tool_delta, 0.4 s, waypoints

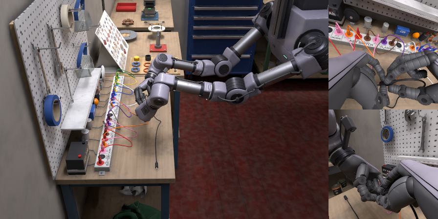R -77 859 1305, 18 67 -72, -83 -29 -48, 4, tips 15 37 124, 21 56 125, 5 56 125, -12 41 58, -27 39 53. L -74 883 1296, 19 63 76, 84 -51 21, 1, tips 15 -34 108, 22 -55 109, 5 -45 62, -12 -43 55, -28 -40 51. Base. Camera 1000, 0 56 83, 100 0 0

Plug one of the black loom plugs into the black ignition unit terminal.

R500499499500500500496t501513496i500494498m500494497r500501498l500501498 L500500500500500500502t500501500i500499500m500500500r500501500l500500500 B500500500
